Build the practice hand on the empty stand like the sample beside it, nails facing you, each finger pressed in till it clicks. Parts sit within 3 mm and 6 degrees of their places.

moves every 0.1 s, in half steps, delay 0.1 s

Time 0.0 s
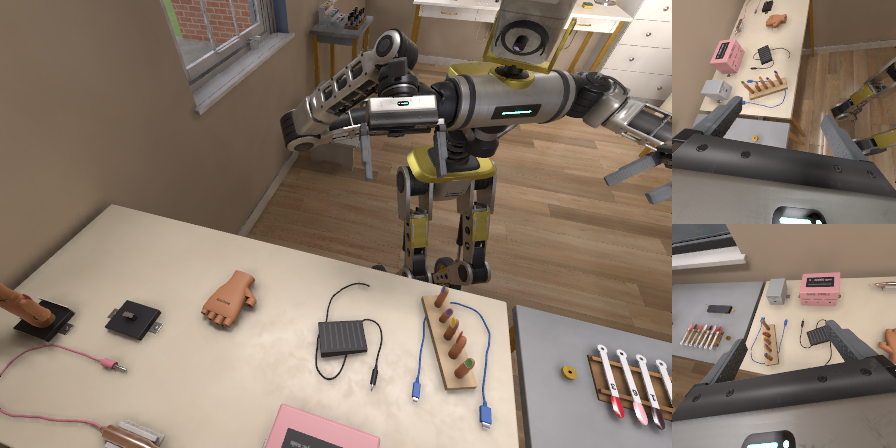C548 R528579350506559419400503495110e478597416 L628587353422562491525544586110e713598394

hold
R500494500 L500494500
R500480500e500480500 L500480500e500482500
R500464500e500466500 L500466500e501464502
R500458500e502460499 L500460500e501456502
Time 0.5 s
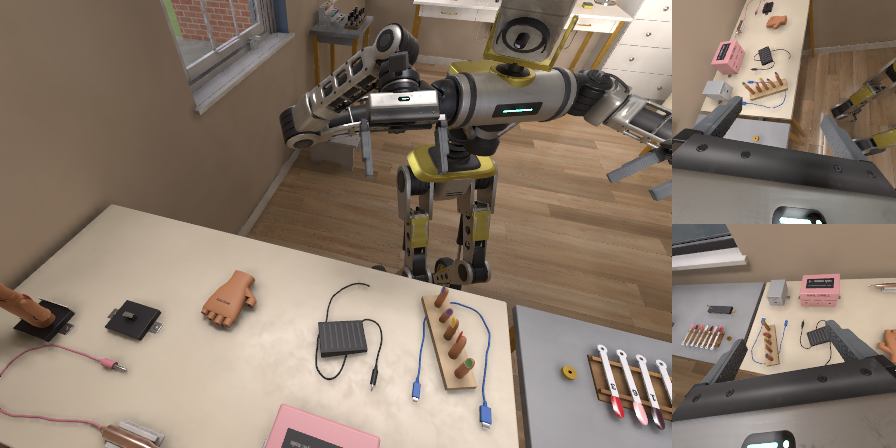C548 R528576350506559419400503495110e478595416 L628584353422562491525544586110e713597394

R500466500e500466500 L500466500e501464502
R500478500e500478500 L500476500e500476500
hold
hold
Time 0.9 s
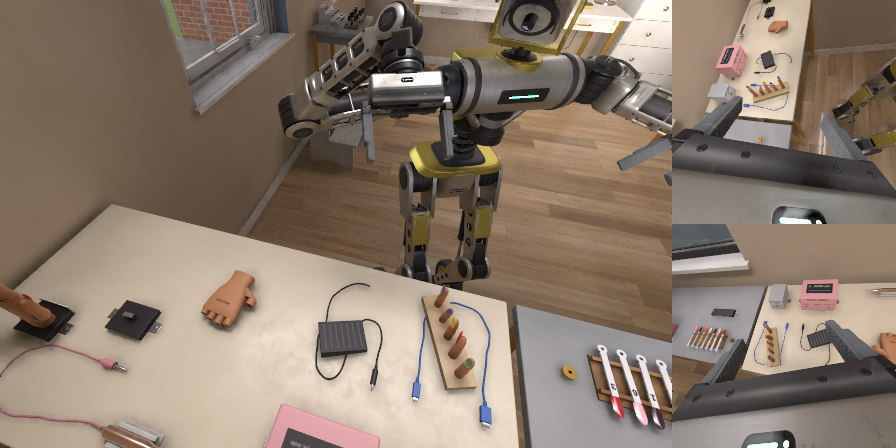C548 R528569350506559419400503495110e478587416 L628577353422563491525544586110e713589394

hold
L500500500
hold
B500500498
B501500493
B502500485
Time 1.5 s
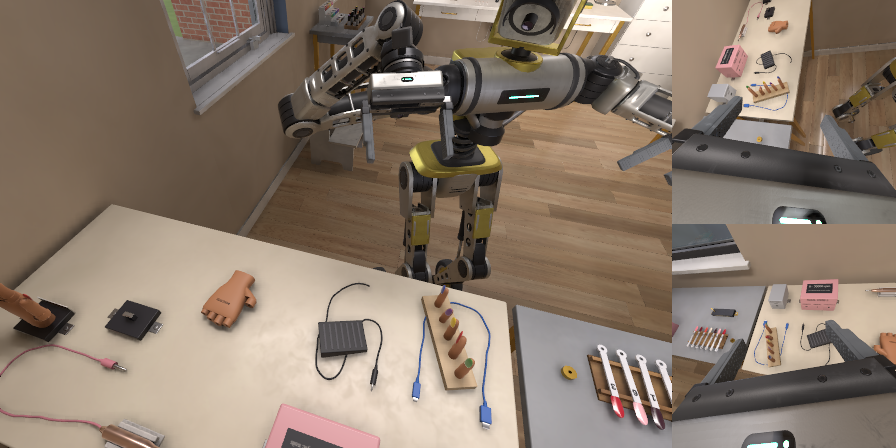C548 R528569350506559419400503495110e478587416 L628578353422562491525544586110e713589394

B503500477
B505500468
R498500501 B506500460
L497500499 B506500453
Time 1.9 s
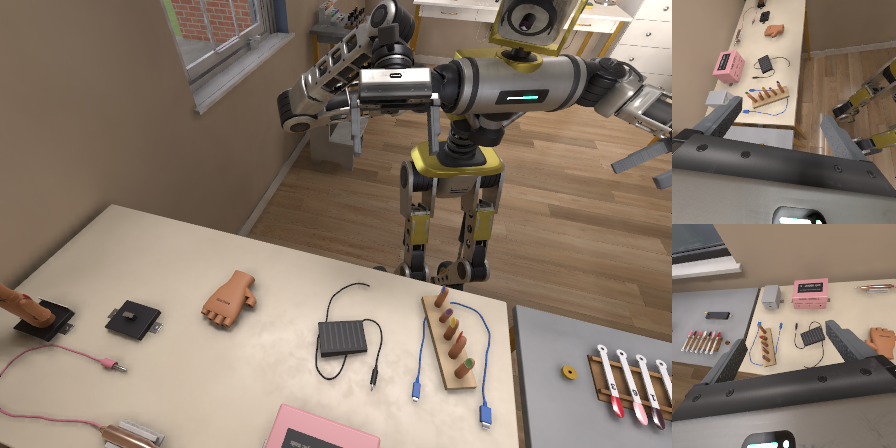C548 R522569354500559419400503502110e476587424 L621578350422562496531544585110e709589386

B507499447
B508499440
B509500434
R498500501 B510500430
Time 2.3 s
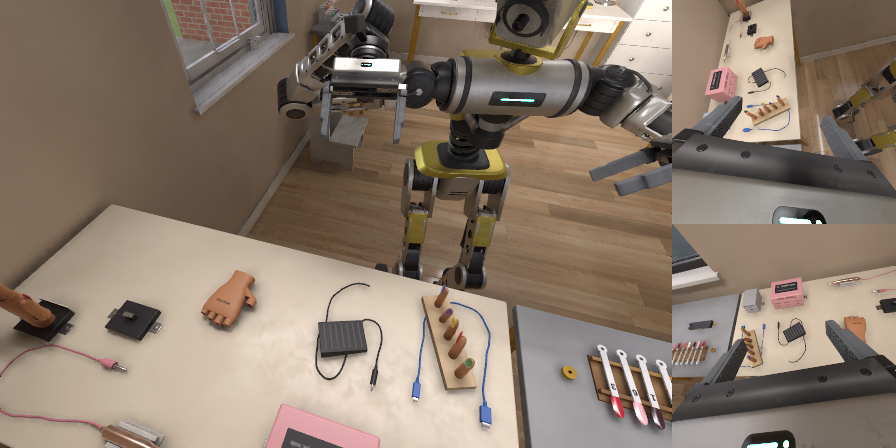C548 R507569365488559420402503518110e474588441 L605578346422562509544544579110e697589367

B511499426
B511499422
L497500499 B511499420
B511499418
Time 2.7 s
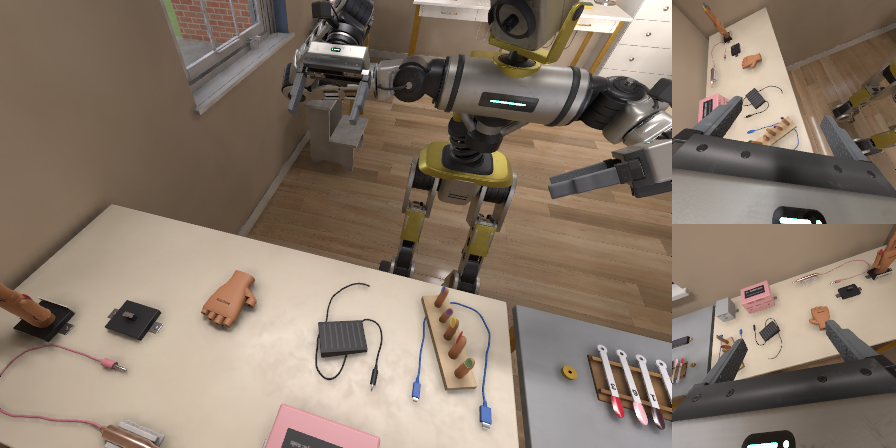C548 R491569384470559425408503539110e475588466 L581578343426563526560543567110e676589343

B511499417
B511499418
B511499419
B511499420
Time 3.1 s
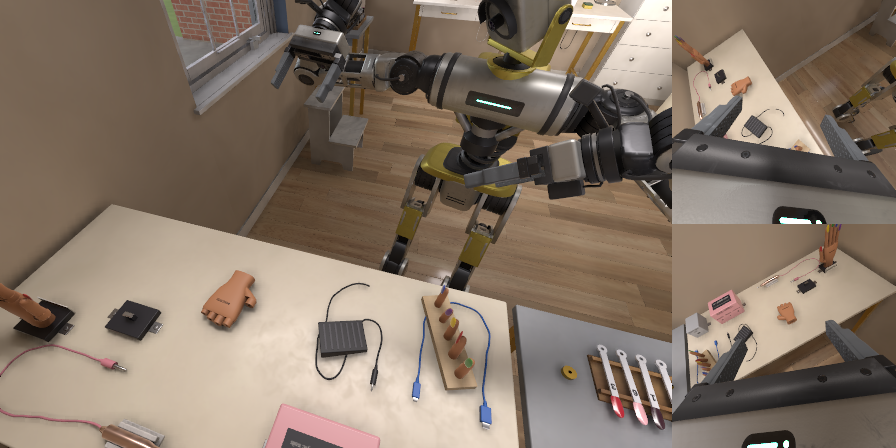C548 R478569410453559435421503561110e483588492 L555578348435563543575543550110e647589324

B511500423
B510500427
B509499431
B509499436
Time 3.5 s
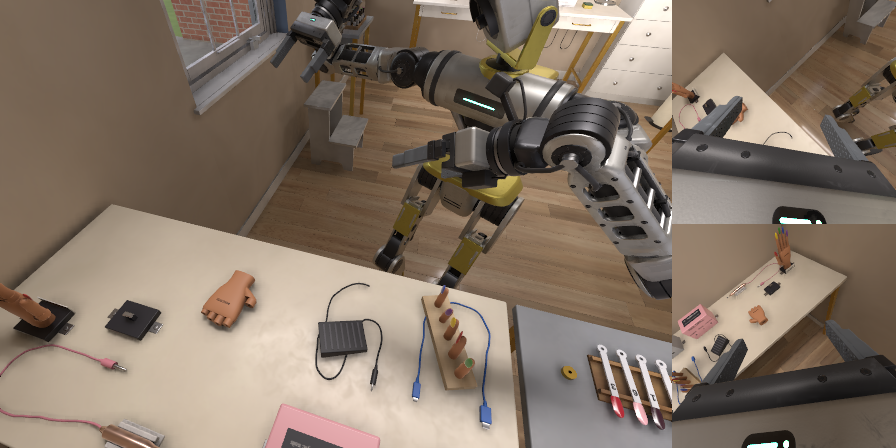C548 R472569436439559447437503577110e496588515 L533578357447563557585543531110e617589313

B508500442
L502500499 B507500449
R501500497 B506500456
B505500463
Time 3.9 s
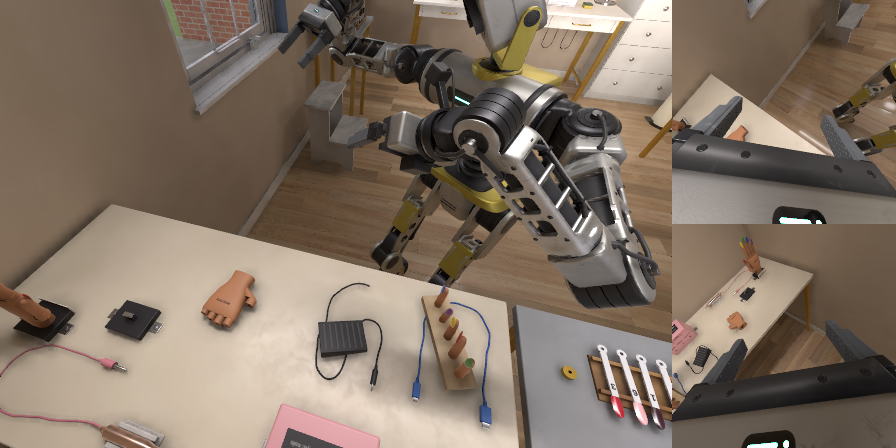C548 R471569456430559459452503587110e509588530 L517578368458563566589543515110e592589309

B504500470
L502500499 B503500479
B502500487
R501500497 L501500497 B501500496
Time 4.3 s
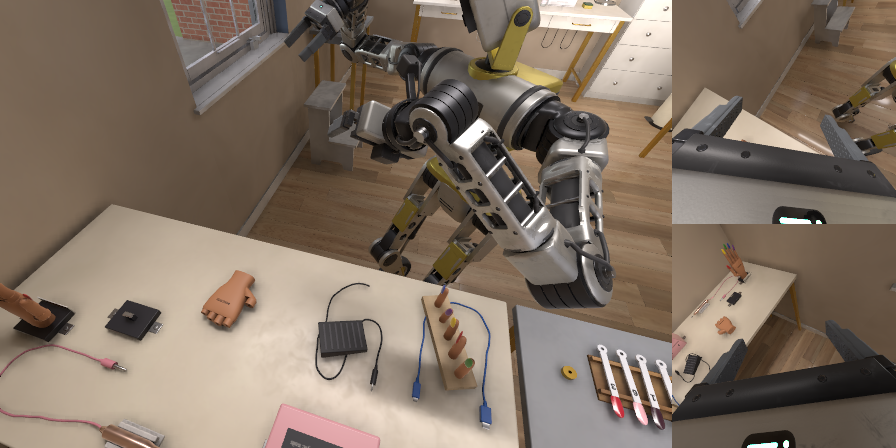C548 R473569466427559466460503592110e517588536 L510578374464563569590543507110e579589309

B502500508
B506500521
R499500498 B510500535
B513500547
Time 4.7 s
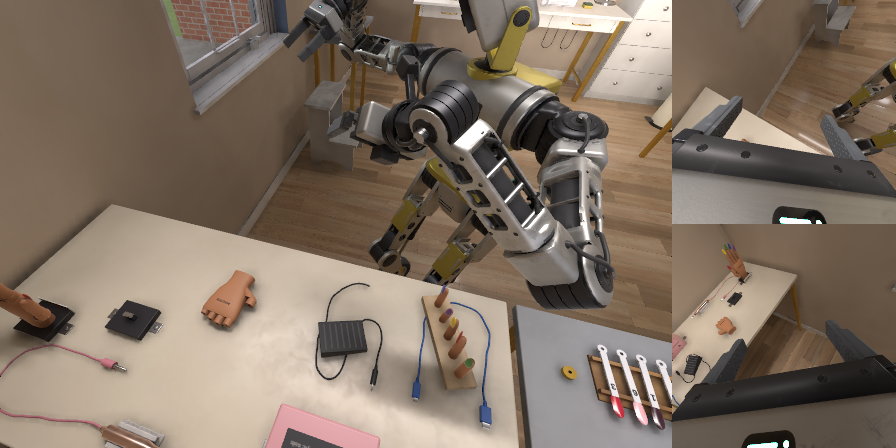C548 R471569463427559465458503591110e514587534 L511577372463563569590544509110e580589308

R498500497 L501500497 B516501557
B518501565
B520501571
B520501574
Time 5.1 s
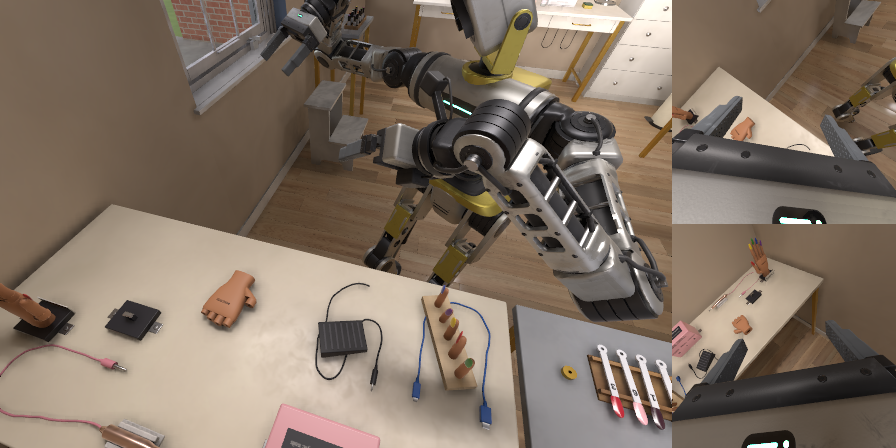C548 R461569439434559453444503583110e492587516 L516578355452563561587544524110e596589304

B520502574
B519502571
B518501566
B516500558
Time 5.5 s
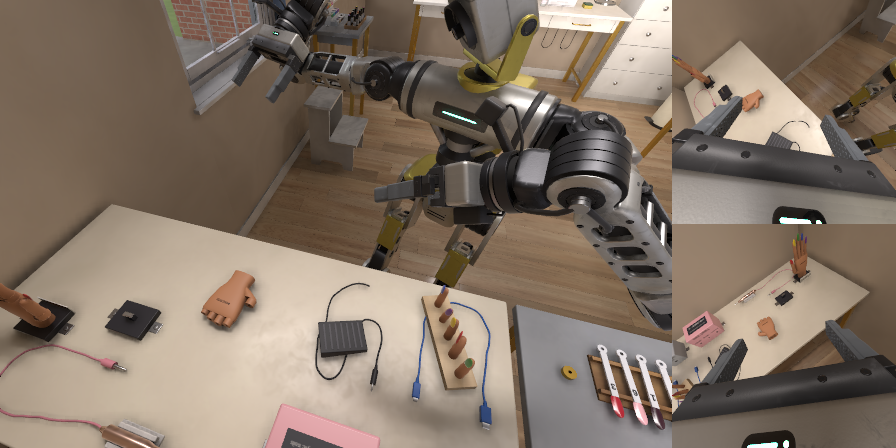C548 R456569404446559440427503568110e469587487 L527578335440562549580544542110e616589303

B513500547
B510501535
B506501523
hold
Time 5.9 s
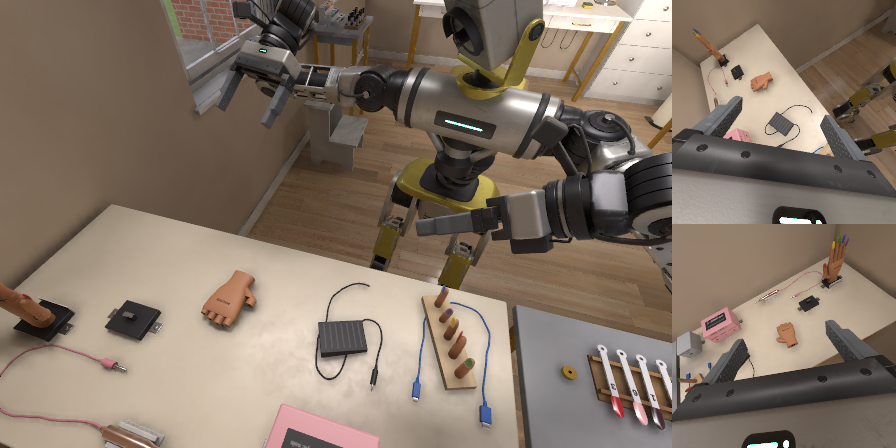C548 R456570381456559433418503557110e457587464 L537578323433562540572544553110e630589304

R499500505 L498500504
hold
hold
hold
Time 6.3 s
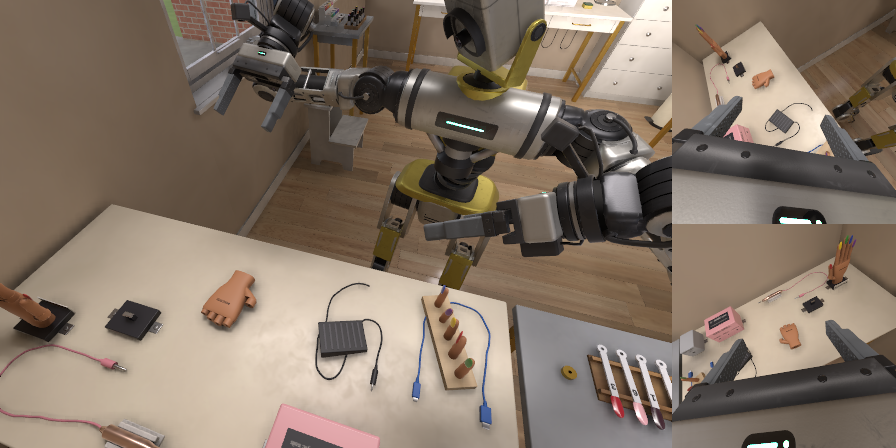C548 R457569379457559432417503555110e456588462 L538578322432563539572544555110e632589304

hold
hold
hold
R495500499499500498500
R486502499500502496500
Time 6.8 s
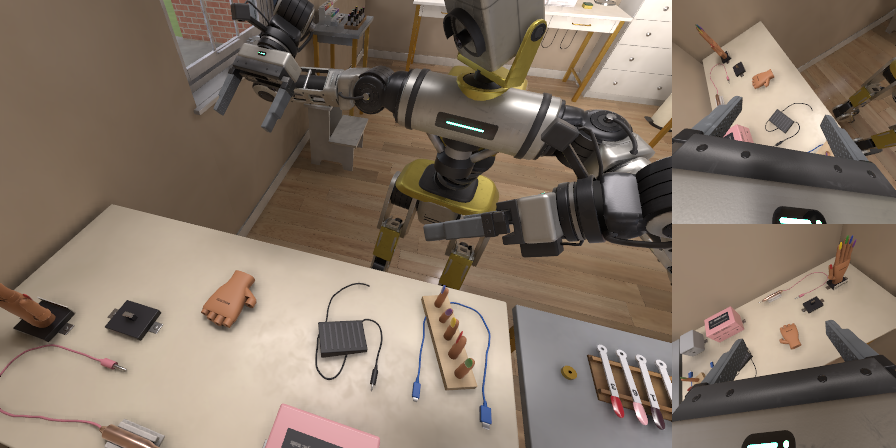C548 R456569379457559432417503555110e456588462 L538578322432563539572544555110e632589304

R477506497499502491500
R468510494499502487500e498520489
R458514493498504482500e497526483
R450520491499504479500e497530480
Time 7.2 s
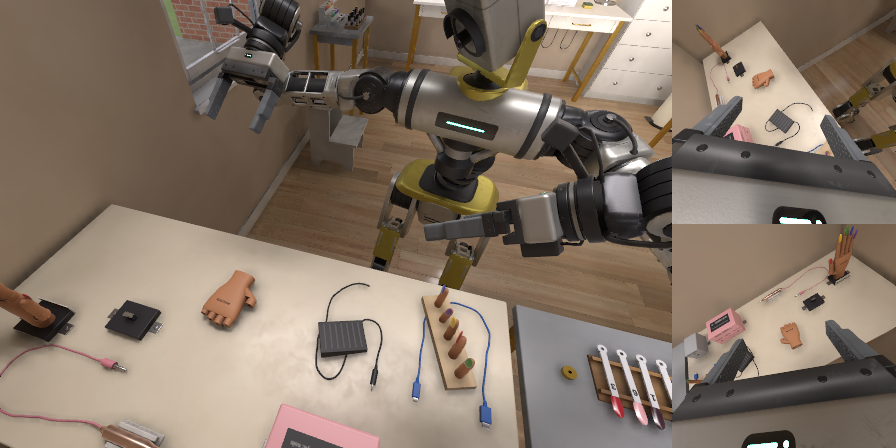C548 R451571378461562432418510557110e456590461 L538578322432563539572544555110e632589304

R445530487501502476500e497532476
R441542480503502475500e497534472
R439552474502502473500e497536464
R442562467504500472500e497538457
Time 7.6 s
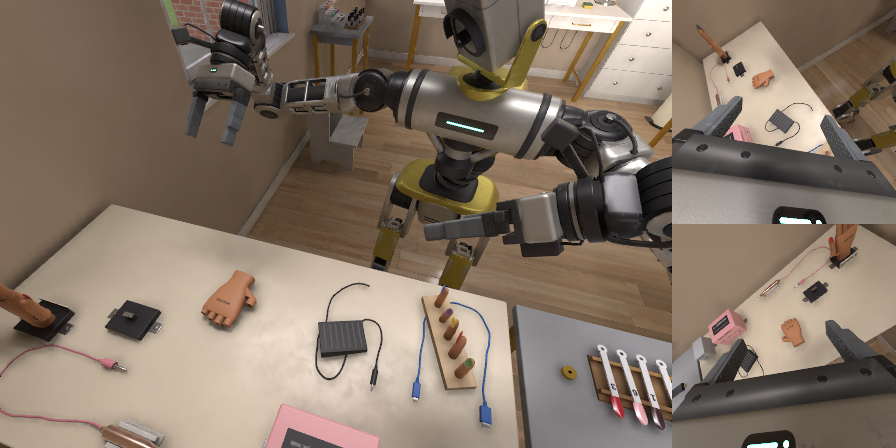C548 R438578374472569433422524558110e455597456 L538578322432563539572544555110e632589304

R447576460507496470500e497536450
R455588450510494470500e498532443
R464596442513490471500e499530437
R478602434517488473500e499524430
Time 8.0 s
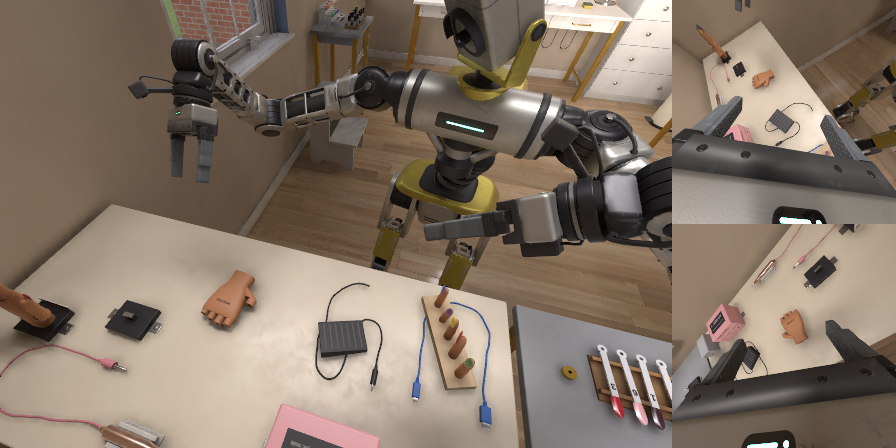C548 R428596364491578438428538558110e455605445 L538578322432563539572544555110e632589304

R491604428519486474500e501518425
R506604426521482478500e503514421
R518602426523480484500e505506420
R524596429525478487500e506498419
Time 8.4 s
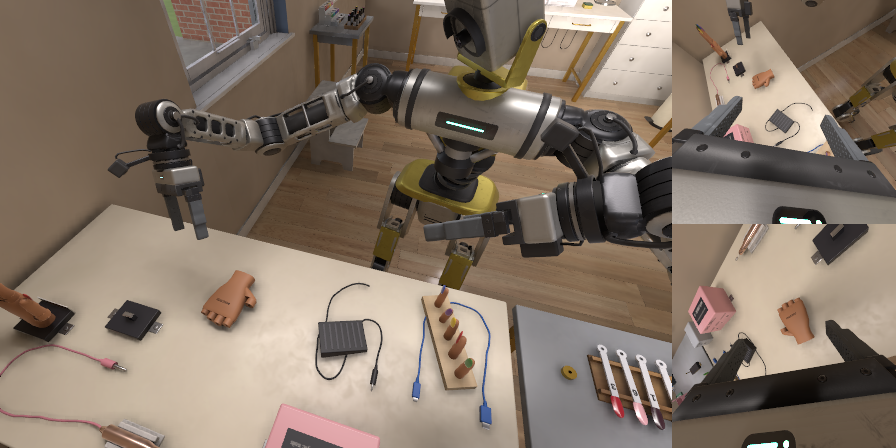C548 R427618349513586451428543555110e455609428 L538578322432563539572544555110e632589304

R530586435527476490500e510490417
R531576443528476497500e511482418
R530564453529478501500e514476423
R525552464528480504500e516472427
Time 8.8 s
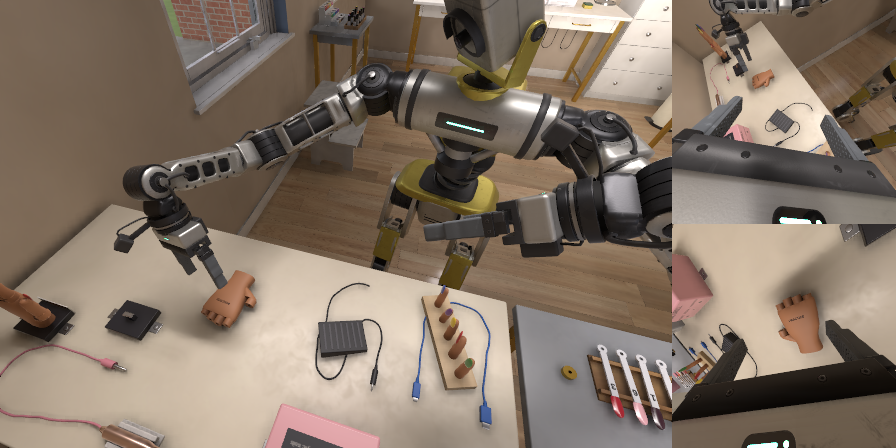C548 R434637335525593473421536550110e457607410 L538578322432563539572544555110e631589304

R517540473527480507500e520470434
R510528482525482510500e517468440
R504516488523484511500e519466446
R496504493522486512500e519464451
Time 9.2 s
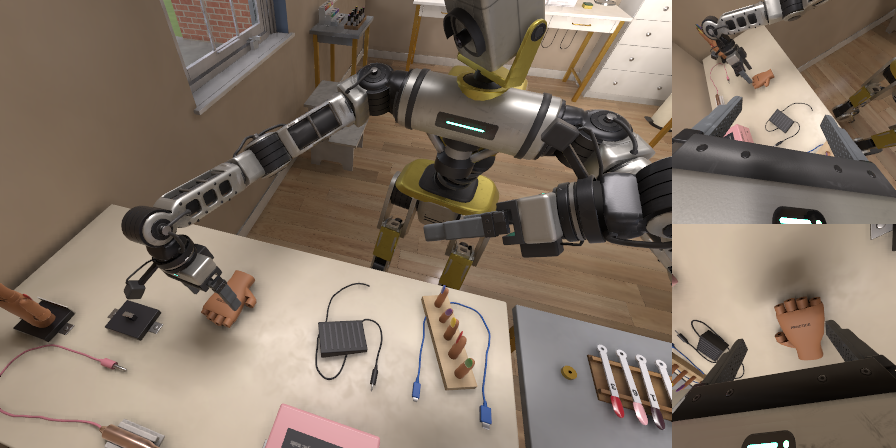C548 R437645330522597496413522543110e461600395 L538578322432563539572544555110e632589304

R492498498520490514500e516466457
R488492500517492513500
R488488503515494512500
R488488503511496510500
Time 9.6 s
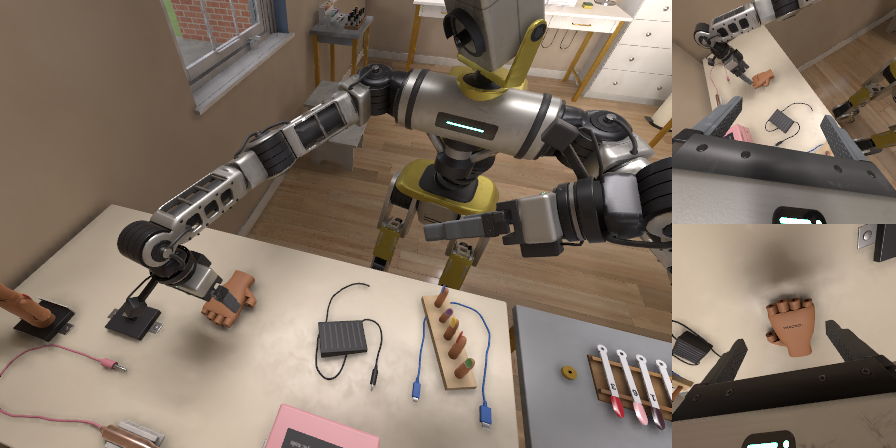C548 R435644330513599512408507539110e465593386 L538578322432563539572544555110e632589304

R490490504509496506500
R492492502506498506500
hold
R500498500501500502500
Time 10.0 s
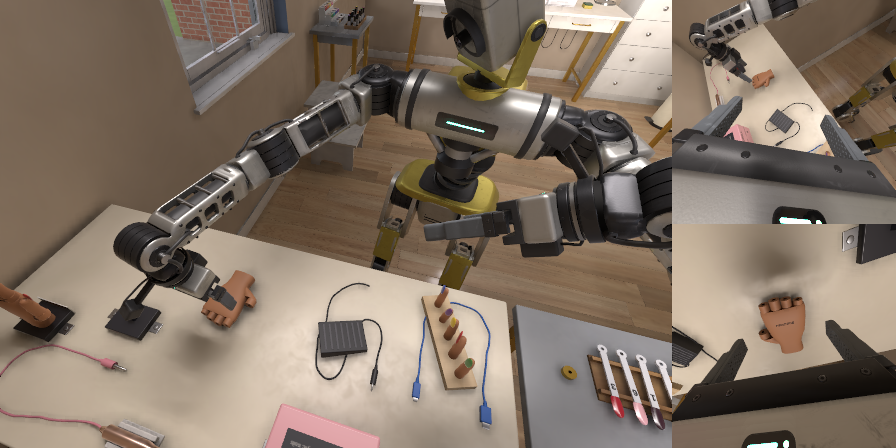C548 R433642330507598517407500537110e468589382 L538578322432563539572544555110e632589304

hold
R500500500
hold
R500504500
R501512502
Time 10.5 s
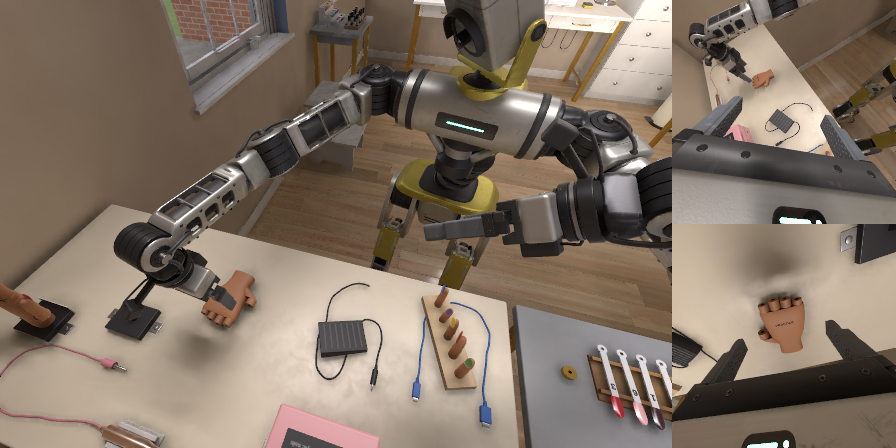C548 R433642330507598518407500537110e468589382 L538578322432563539572544555110e632589304

R502530503
R503556505
R505574509
R504570510
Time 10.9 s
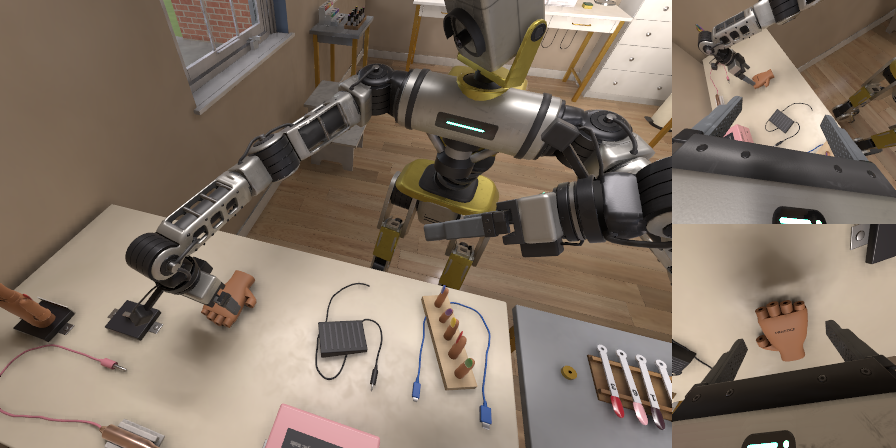C548 R434651331507598518407500537110e468593383 L538578322432563539572544555110e632589304

R502558508499498498500
R503546505
R503534505500500500500
R501520502
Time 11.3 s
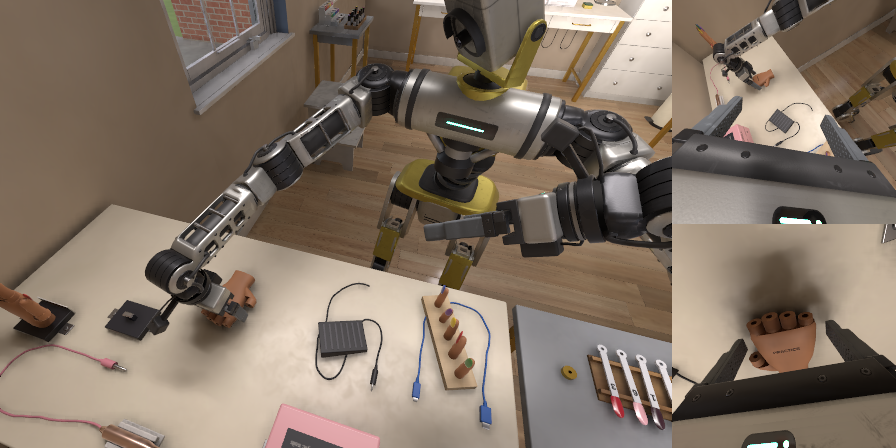C548 R434663333507598518407501536110e469598383 L538578322432563539572544555110e632589304

R499510503
R500504500
hold
hold
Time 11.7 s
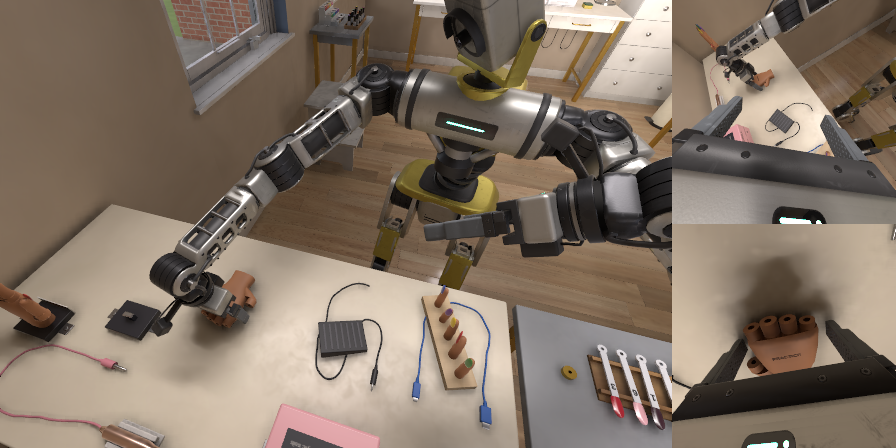C548 R435665333507598518407500536110e469600383 L538578322432563539572544555110e632589304

hold
R500500500500500500460
R500500500500500500460
R500500500500500500460
R500500500500500500490
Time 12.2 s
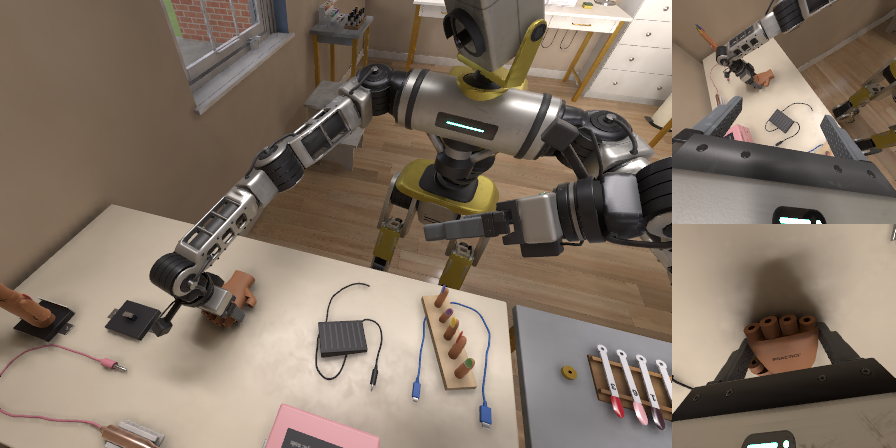C548 R435665333507598518407500536086e470600383 L538578322432563539572544555110e632589304

R500500500500500500490
R500500500500500500490
hold
R500498500
R500490500
R498476501
R492462498494500501500
R480454494481500507500
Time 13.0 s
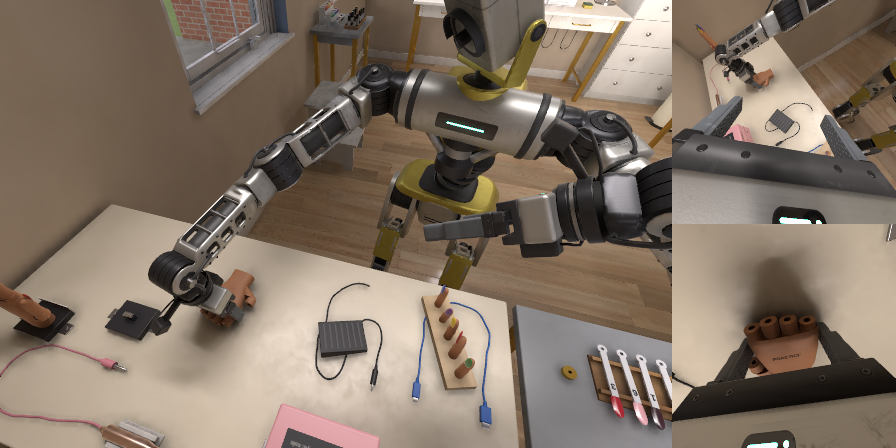C548 R434663333507598517407500536086e468599384 L538578322432563539572544555110e632589304

R462452491463498513500
R443454488446498519500
R432452485435498521500
R427450484430496524500
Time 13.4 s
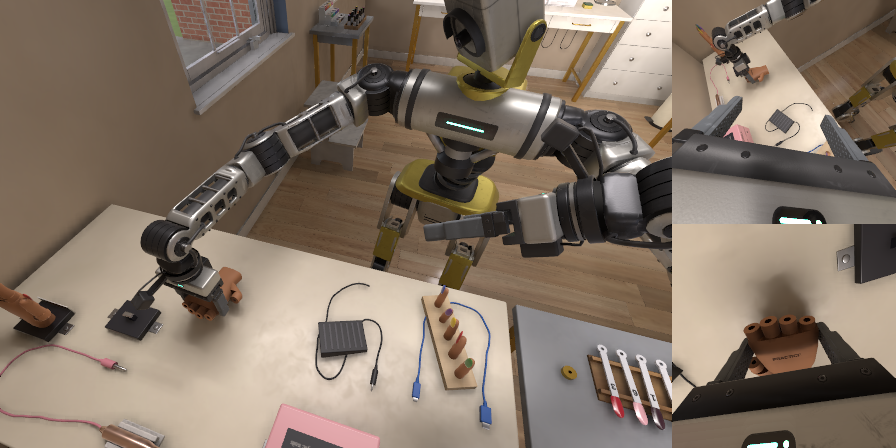C548 R426653331498600492406501535086e459601401 L538578322432562539572544555110e632589304

R426446482429496525500
R427444484429496525500
R427442484429498525500
R426440487427498526500
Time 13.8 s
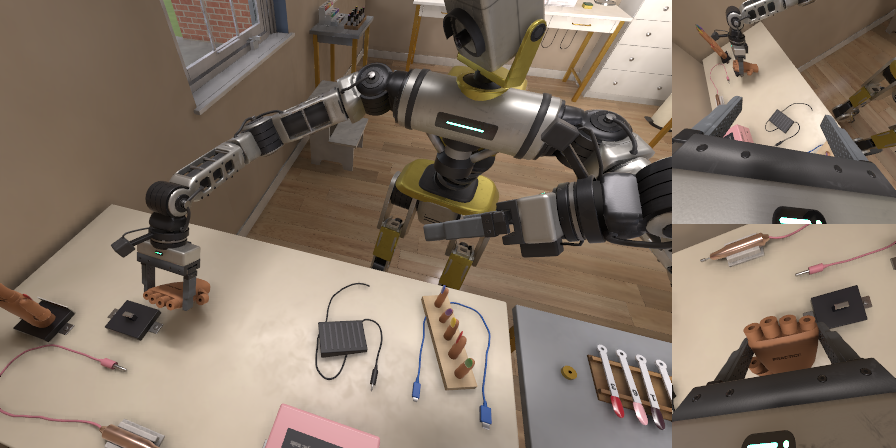C548 R411642328482580443405502532086e454604423 L538578322432562539572544555110e632589304

R430440489430496524500
R432448492439498523500
R434460496449500520500
R440482502463502513500
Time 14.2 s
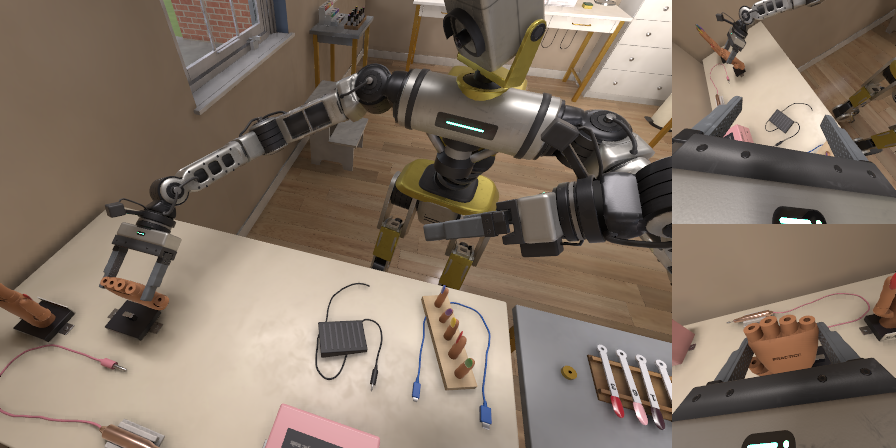C548 R396630325474538411404501529086e456611430 L538578322432563539572544555110e632589304

R452500501479502508500
R468506498491500505500
R482506497
R493504500500500500500
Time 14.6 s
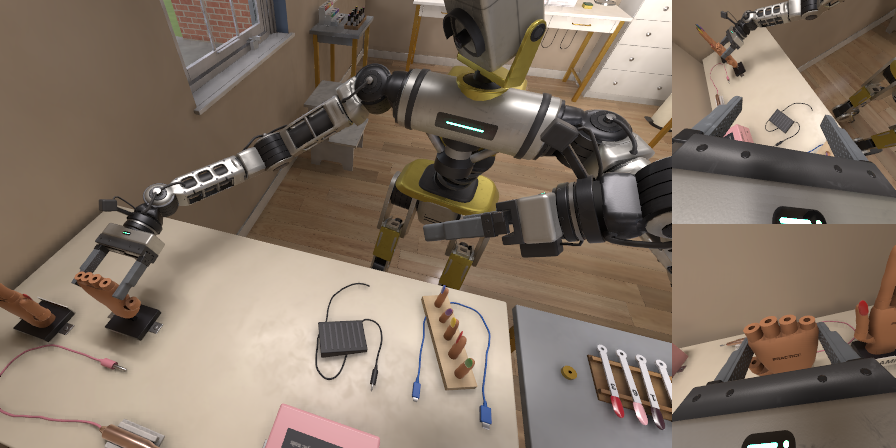C548 R385628325471519406404500529086e459615419 L538578322432563539572544555110e632589304

hold
hold
hold
hold
R500502500
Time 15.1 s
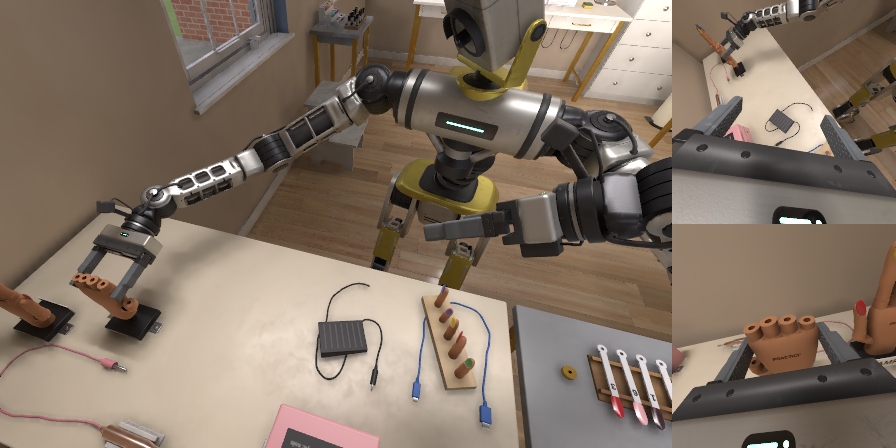C548 R384629325471519406404500529086e459614418 L538578322432563539572544555110e632589304

R500508500
R502514499498498501500
R503520501
R501522502
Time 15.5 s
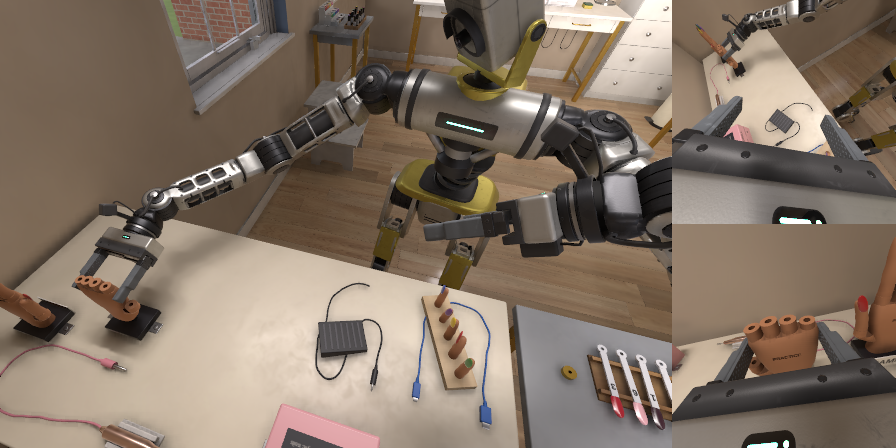C548 R384631325472519406404500528086e460615417 L538578322432563539572544555110e632589304

R500522500
R499520498
R502520499
R501516502
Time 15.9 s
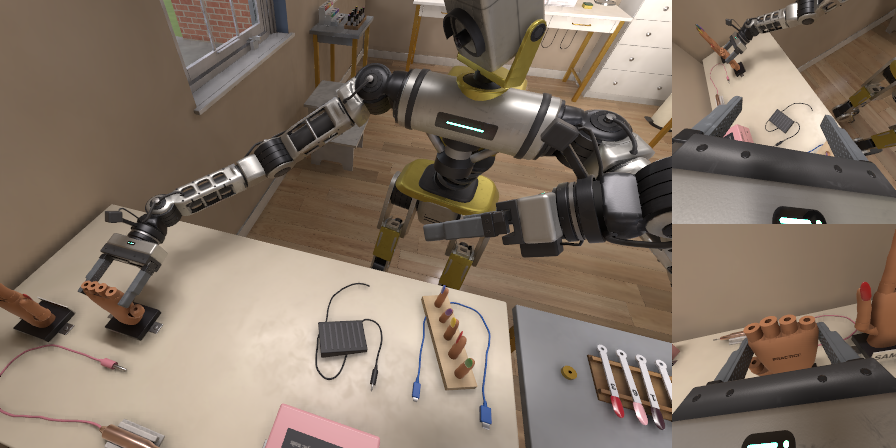C548 R384636325472519406404500529086e461615414 L538578322432563539572544555110e631589304

R501512502
hold
R502502499
hold
hold
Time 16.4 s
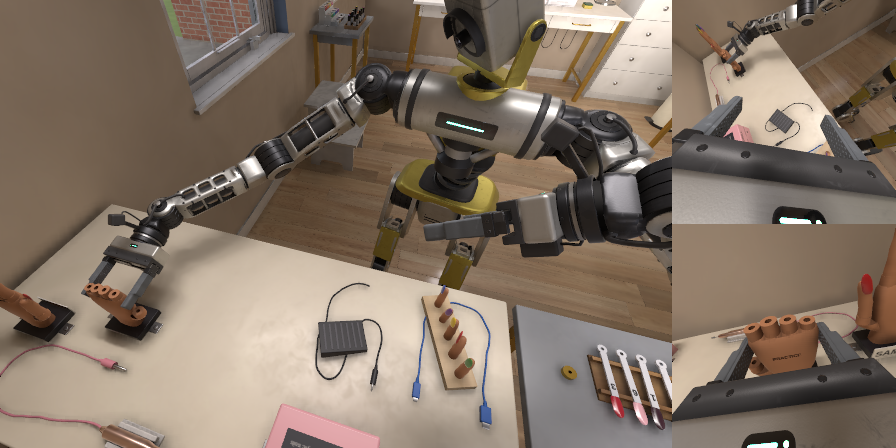C548 R384638325472519406404500529086e461615413 L538578322432563539572544555110e632589304

R502502499502500499524
hold
R500500500500500500500
hold
hold
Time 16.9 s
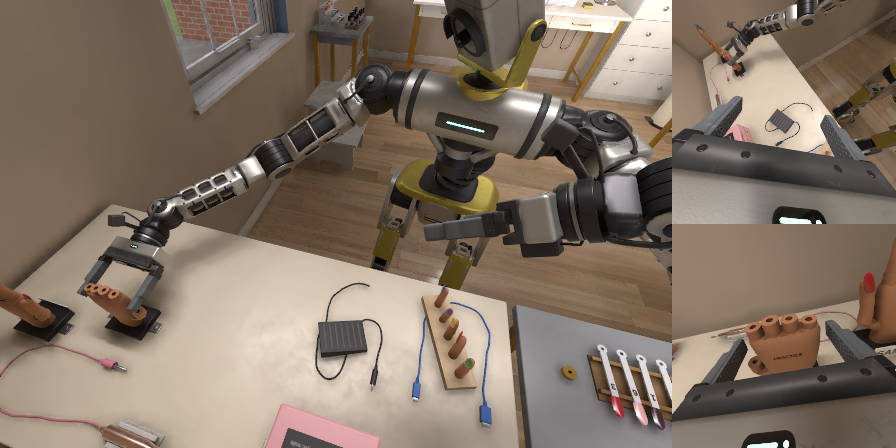C548 R384638325472519406404499529110e461616413 L538578322432563539572544555110e632589304

hold
R499500503
R502500508
R505496520
R512492535
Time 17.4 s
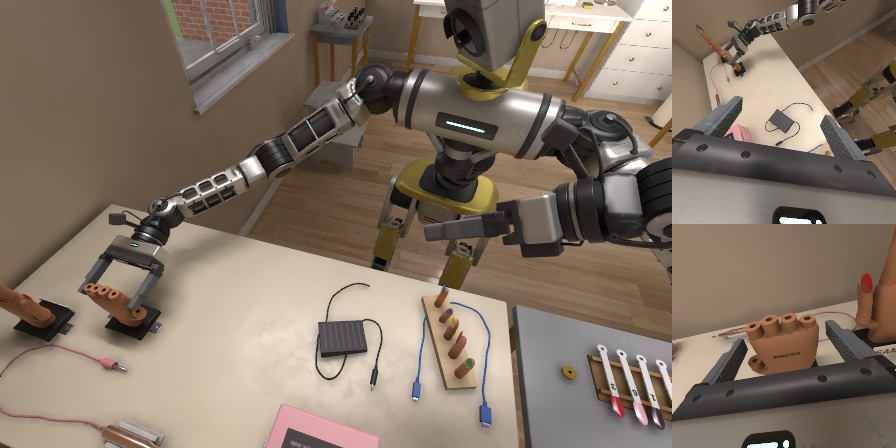C548 R385638326472519406404500529110e461616414 L538578322432562539572544555110e632589304

R530490538501494502500
R555492529504488502500
R581492514505480501500
R605494499508472502500
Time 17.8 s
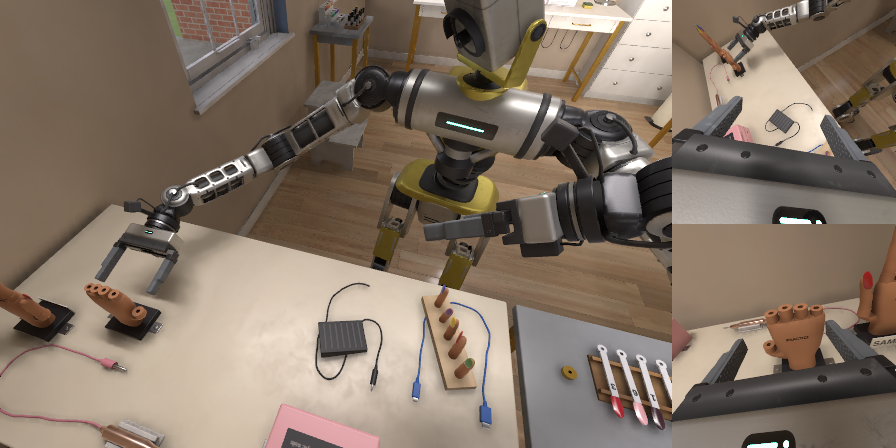C548 R393636333477521405403498523110e462621429 L538578322432562539572544555110e632589304

R616494490509468504500
R619494488510468505500
R619494488510466505500e501494532
R620494490509466504500
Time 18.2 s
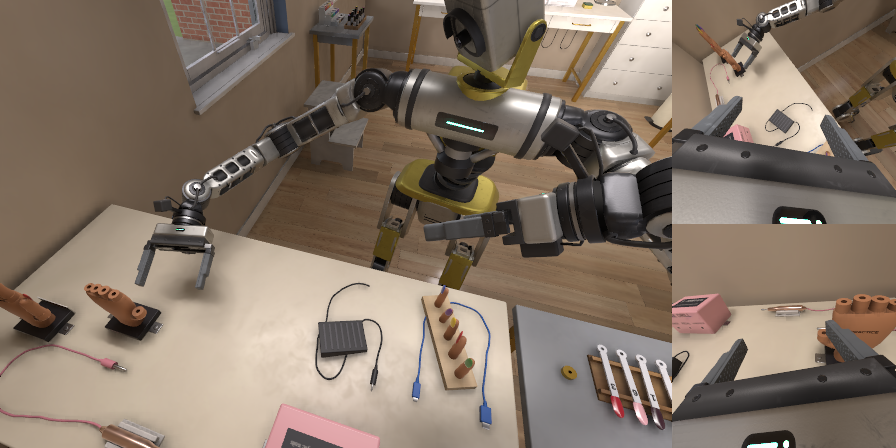C548 R418635332498528404400494500110e462620442 L538578322432562539572544555110e632589304

R618494489509468504500
R619494491511468503500
R619494491511466503500
R617494492510466505500
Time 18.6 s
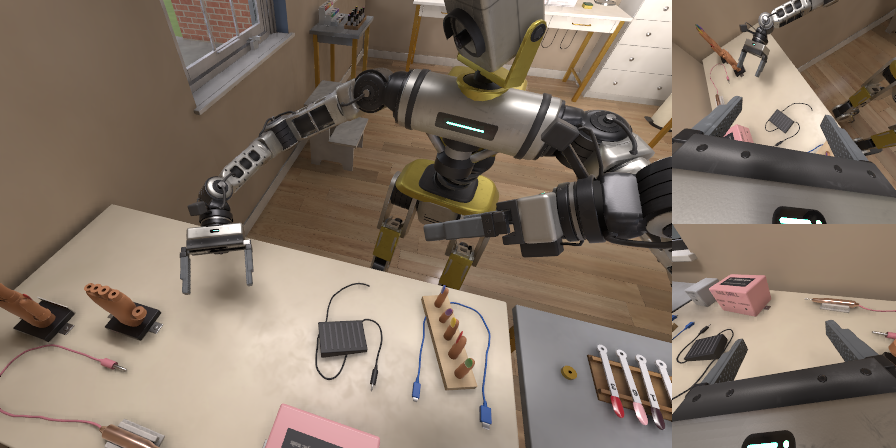C548 R444634330520535409403493476110e462617446 L538578322432563539572544555110e631589304

R617494492510468505500
R617494492509468504500
R617494492509468504500
R615494493511468503500
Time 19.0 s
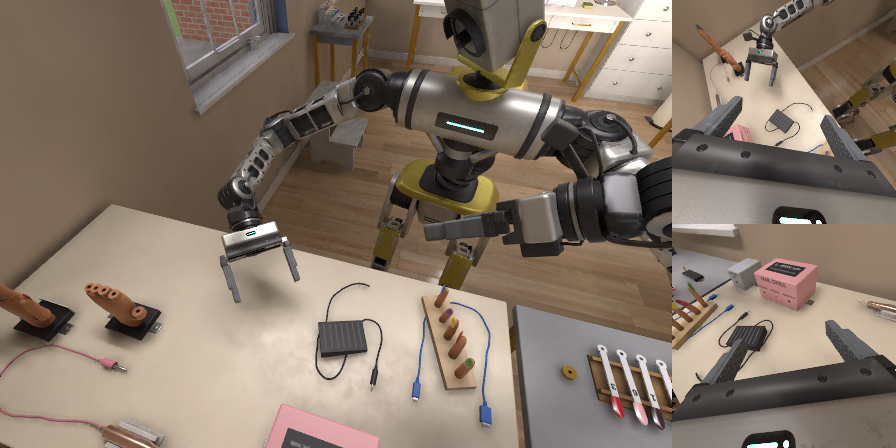C548 R470633328539543419412492453110e460615444 L538578322432563539572544555110e631589304

R616494495511468503500
R616494495509468504500
R616494495509468504500
R615494496509468504500
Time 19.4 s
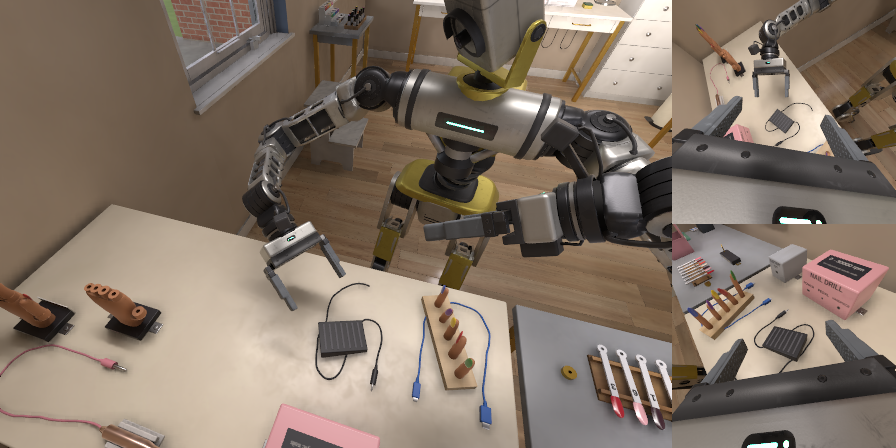C548 R495632327556550434426494433110e460617436 L538578322432563539572544555110e631589304

R615494496509468504500
R615492496511468503500
R615492496512468504500
R613494497510468505500
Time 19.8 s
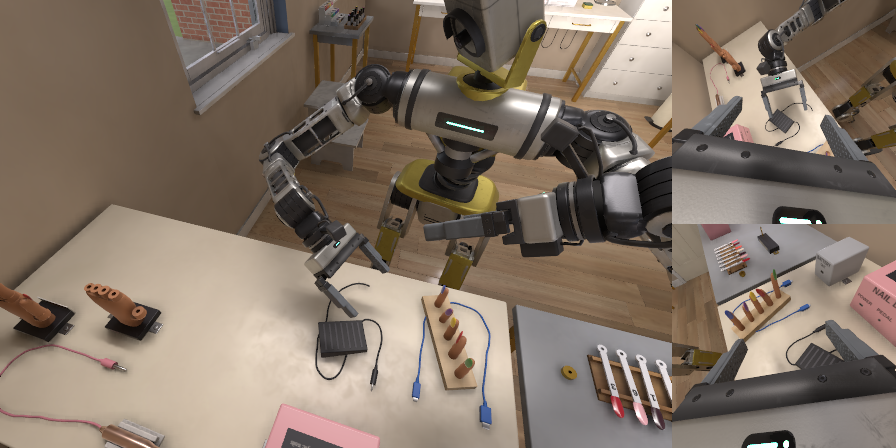C548 R520630326568556453444498417110e462620420 L538578322432563539572544555110e631589304

R612494495509468504500
R610494496511468503500
R608494497509468504500
R604492497509470504500
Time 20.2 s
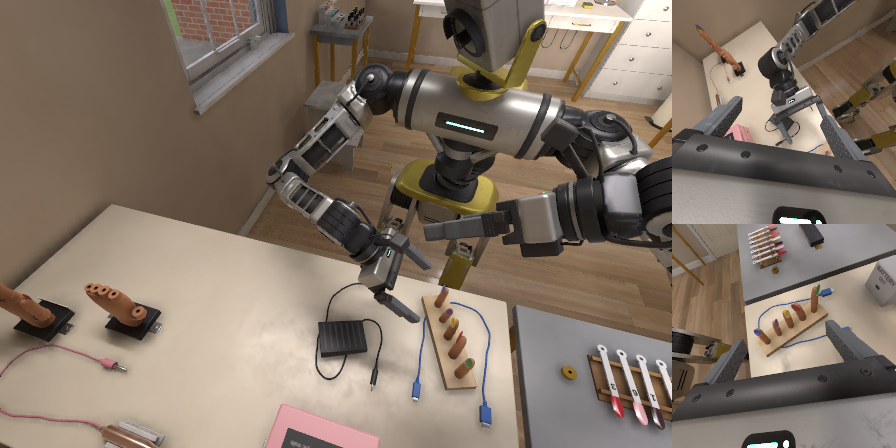C548 R545629325575562475466504406110e470621401 L538578322432563539572544555110e631589304

R586494499508476502500
R558496499505484501500
R529498498503492501500
R511498498
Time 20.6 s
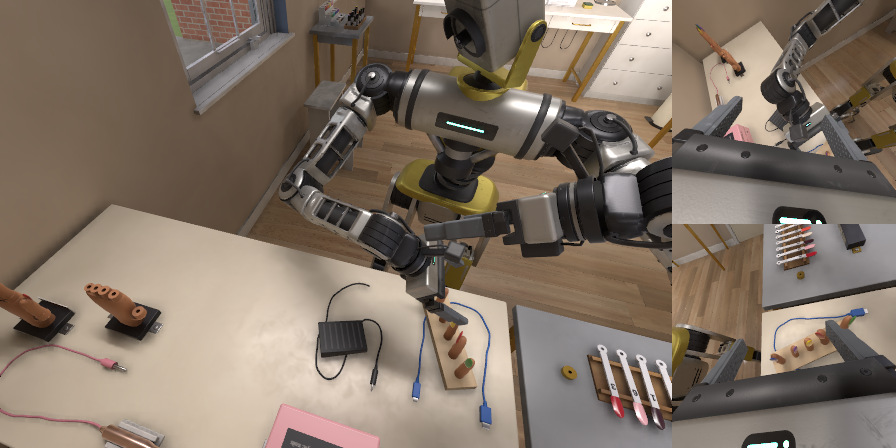C548 R561628325576564491481508402110e479619386 L538578322432563539572544555110e631589304

hold
hold
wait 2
R498502501500500500460
R498504501500500500460
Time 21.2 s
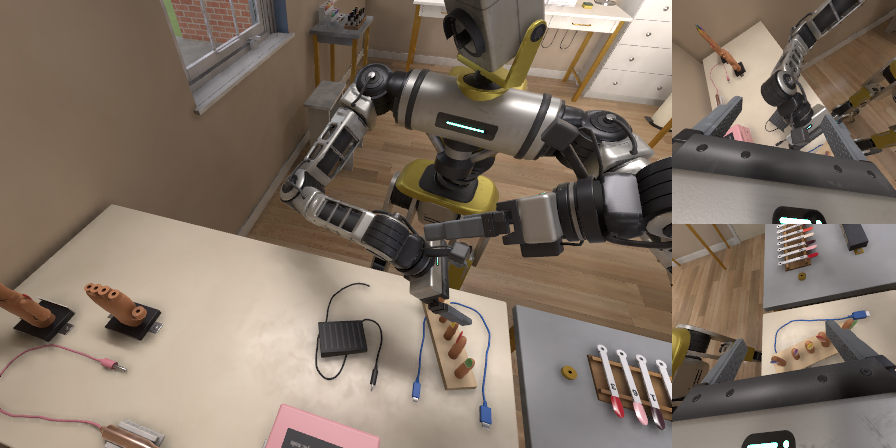C548 R562628325576564491482508402110e480619385 L538578322432563539572544555110e631589304

R500508500500500500460
R500512500498500501460
R500516500498500501460
R498516501500500500485
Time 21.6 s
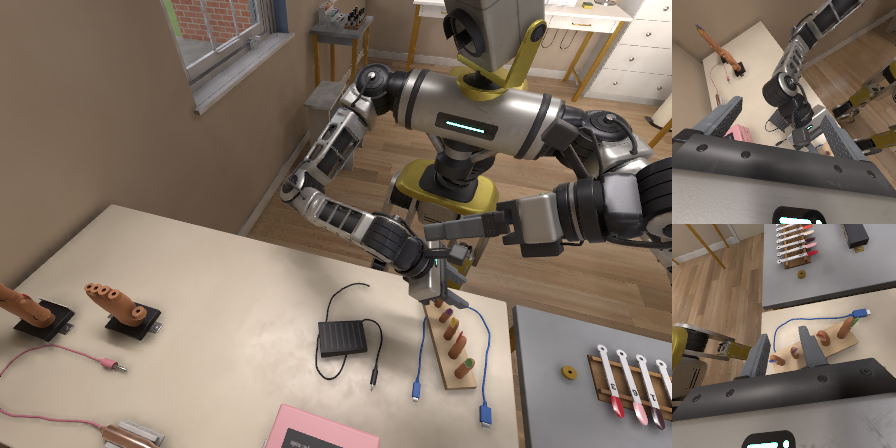C548 R561630325576564491482507402030e480619385 L538578322432563539572544555110e631589304

R496518500
R491522501500498500500
R483532503
R475540506500498500500
